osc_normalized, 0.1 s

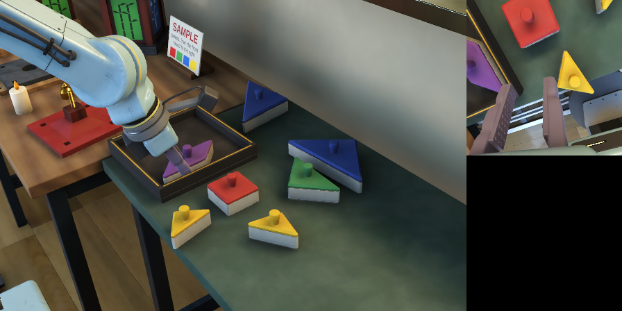R 428 152 107, 39 -7 -92, -22 -97 -2, 31. Camera 135 -497 600, 42 71 -56, 83 -55 -8

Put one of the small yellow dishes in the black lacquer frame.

[-0.039, -0.046, -0.055, 0.005, -0.002, -0.040, 0.15]
